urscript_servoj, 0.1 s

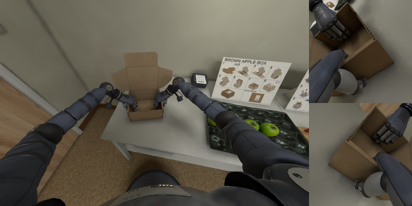R joints 50 25 -50 70 81 -76 -65, 569 -103 25, 2 -2 -100, -3 100 -2, 5, tips 16 38 123, 20 58 125, 4 58 125, -13 58 121, -27 58 109. L joints 56 29 -62 70 90 -68 -63, 571 107 25, 2 1 -100, 0 100 1, 5, tips 16 -36 124, 20 -56 124, 5 -57 124, -12 -63 121, -28 -57 109. Torso joints 661. Camera 122 -6 609, 64 -8 -76, -12 -99 0
servoj([0.8683, 0.4332, -0.8729, 1.2148, 1.4203, -1.3249, -1.1283]) # right
rq_move(242) # right
set_thumb([0.016, 0.038, 0.123]) # right
set_index([0.020, 0.058, 0.125]) # right
set_middle([0.004, 0.058, 0.125]) # right
set_ring([-0.013, 0.058, 0.121]) # right
set_little([-0.027, 0.058, 0.109]) # right
servoj([0.9698, 0.5047, -1.0908, 1.2257, 1.5778, -1.1854, -1.0932]) # left
rq_move(241) # left
set_thumb([0.016, -0.036, 0.124]) # left
set_index([0.020, -0.056, 0.124]) # left
set_middle([0.005, -0.057, 0.124]) # left
set_ring([-0.012, -0.063, 0.121]) # left
set_little([-0.028, -0.057, 0.109]) # left
set_torso([0.661])

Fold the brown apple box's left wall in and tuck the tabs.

servoj([0.8603, 0.4323, -0.8629, 1.1799, 1.4404, -1.3251, -1.1608]) # right
rq_move(254) # right
set_thumb([0.017, 0.051, 0.119]) # right
set_index([0.020, 0.052, 0.122]) # right
set_middle([0.004, 0.055, 0.123]) # right
set_ring([-0.012, 0.057, 0.120]) # right
servoj([0.9672, 0.4829, -1.0887, 1.1827, 1.5931, -1.1904, -1.1129]) # left
rq_move(254) # left
set_thumb([0.017, -0.051, 0.118]) # left
set_index([0.020, -0.051, 0.122]) # left
set_little([-0.028, -0.058, 0.109]) # left
